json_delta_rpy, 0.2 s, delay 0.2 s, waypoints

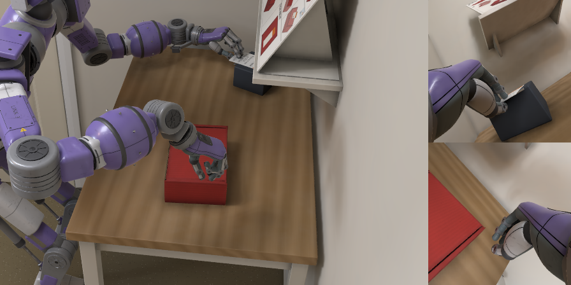R 538 -214 922, 1 0 -100, 94 34 1, 6, tips 15 36 124, 24 57 125, 6 57 125, -10 40 66. L 573 448 859, 78 -24 -57, -55 17 -82, 5, tips 15 -35 124, 24 -55 126, 6 -55 125, -10 -40 66. Base. Camera 612 -1300 1892, -4 78 -63, 99 9 4

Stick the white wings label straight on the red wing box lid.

{"right": {"rotation": {"roll": 0.1, "pitch": 0.0, "yaw": -0.1}, "thumb": {"thumb_x": 0.0, "thumb_y": 0.6, "thumb_z": -0.3}, "index": {"index_x": 0.0, "index_y": -0.3, "index_z": 0.5}, "middle": {"middle_x": 0.0, "middle_y": 0.9, "middle_z": -0.1}, "ring": {"ring_x": 0.0, "ring_y": 0.0, "ring_z": -0.1}}, "left": {"position": {"x": -0.5, "y": 0.0, "z": -1.4}, "rotation": {"roll": -0.1, "pitch": 0.3, "yaw": 0.0}, "grip": 0.00, "thumb": {"thumb_x": 1.0, "thumb_y": -11.6, "thumb_z": -2.9}, "index": {"index_x": -1.4, "index_y": 5.2, "index_z": -2.0}, "middle": {"middle_x": -0.4, "middle_y": 6.7, "middle_z": -2.8}, "ring": {"ring_x": 0.0, "ring_y": 0.0, "ring_z": -5.2}}}
